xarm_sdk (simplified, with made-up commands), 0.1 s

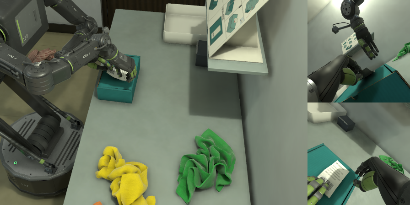R 514 6 943, -11 5 -99, 93 35 -9, 16, tips 15 32 125, 21 62 126, 4 62 125, -12 63 121, -27 64 109. L 424 57 909, 85 14 -50, -50 -8 -86, 0, tips 15 -43 124, 21 -54 125, 4 -54 125, -12 -49 120, -27 -51 109. Base. Camera 925 -1071 2028, -17 66 -74, 96 29 4
right.set_servo_cartesian([513.6, 5.8, 943.1, -175.0, -4.8, 110.3])
right.set_gripper_position(138)
right.move_thumb(15.2, 31.7, 124.6)
right.move_index(20.9, 62.3, 125.6)
right.move_middle(4.1, 62.2, 125.3)
right.move_ring(-12.3, 62.7, 121.4)
right.move_little(-27.4, 64.5, 109.2)
left.set_servo_cartesian([424.3, 57.0, 909.3, -120.3, -0.2, -80.6])
left.set_gripper_position(0)
left.move_thumb(14.7, -43.1, 123.6)
left.move_index(21.1, -53.5, 125.1)
left.move_middle(3.8, -54.0, 124.7)
left.move_ring(-12.3, -49.3, 120.4)
left.move_little(-27.3, -51.4, 109.4)
base.move(0.0, 0.0, 0.0)

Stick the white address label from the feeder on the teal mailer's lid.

right.set_servo_cartesian([504.5, 36.5, 941.0, -175.0, -4.7, 110.3])
right.move_thumb(15.3, 31.4, 124.9)
right.move_index(20.8, 62.5, 125.6)
right.move_middle(4.1, 61.6, 125.5)
right.move_ring(-12.3, 62.2, 121.4)
right.move_little(-27.5, 65.1, 109.0)
left.set_servo_cartesian([424.3, 56.8, 909.5, -120.3, -0.2, -80.6])
left.move_thumb(15.8, -55.5, 118.6)
left.move_index(20.3, -44.2, 121.4)
left.move_middle(3.9, -48.7, 122.1)
left.move_little(-27.4, -51.3, 109.4)
